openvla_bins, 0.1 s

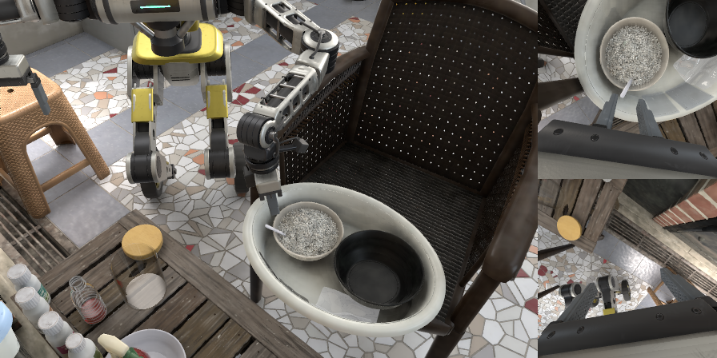R -558 -154 947, 0 70 71, -100 6 -5, 110. L 9 53 958, 16 70 70, 15 68 -71, 34. Camera 1311, 0 -70 -71

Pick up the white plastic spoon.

128 128 128 128 128 128 255 124 132 133 129 138 137 78
